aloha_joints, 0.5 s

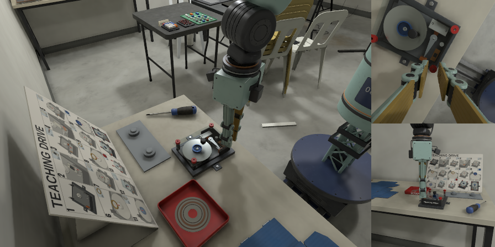R joints 10 47 101 0 32 -119, 812 -135 854, 0 0 -100, -94 -34 0, 23. Torso joints 130. Base. Camera 1180 197 1360, -39 -62 -68, -84 55 -3
[0.170, 0.822, 1.761, -0.002, 0.560, -2.082, 0.13, 0.130, 0.000, 0.000, 0.000]

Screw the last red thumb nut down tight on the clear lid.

[0.170, 0.822, 1.762, -0.004, 0.558, -2.890, 0.05, 0.130, 0.000, 0.000, 0.000]
